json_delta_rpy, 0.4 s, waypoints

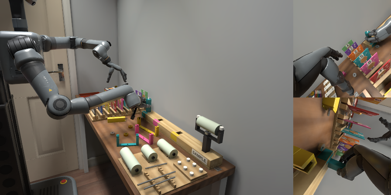R 688 -185 83, 91 17 -37, -17 99 3, 16, tips 17 31 123, 25 64 125, 6 63 124, -14 43 56. L 558 47 206, 0 0 -100, -99 12 0, 96, tips 17 13 122, 29 -106 123, 6 -107 125, -18 -107 121. Base. Camera 201 -1204 476, 41 87 -29, 91 -42 2

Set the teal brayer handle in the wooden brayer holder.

{"right": {"position": {"x": -0.2, "y": 0.1, "z": -6.7}, "grip": 0.01, "thumb": {"thumb_x": 4.0, "thumb_y": 26.4, "thumb_z": -10.5}, "index": {"index_x": -0.9, "index_y": -14.0, "index_z": -5.2}, "middle": {"middle_x": 0.0, "middle_y": -11.3, "middle_z": -4.4}, "ring": {"ring_x": 0.2, "ring_y": -0.4, "ring_z": 0.4}}, "left": {"position": {"x": -0.2, "y": 0.1, "z": 0.1}}}
